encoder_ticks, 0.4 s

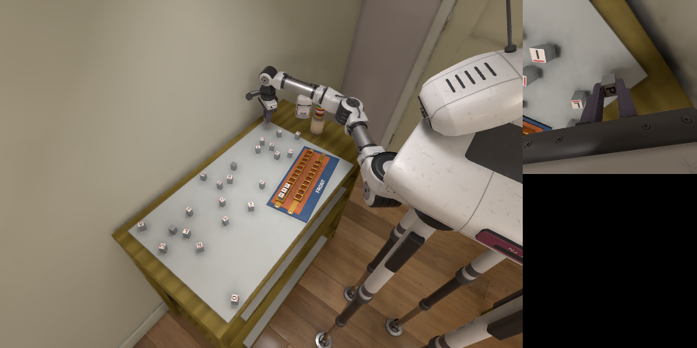R joints 50 94 -85 63 91 -96 -48, 857 -200 76, 1 -1 -100, 88 -47 1, 19. Torso joints 685. Base. Camera 191 680 967, 40 -51 -76, -78 -63 1
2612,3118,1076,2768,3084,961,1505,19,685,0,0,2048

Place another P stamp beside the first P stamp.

2713,3127,1112,3030,3120,935,1567,0,688,0,0,2048
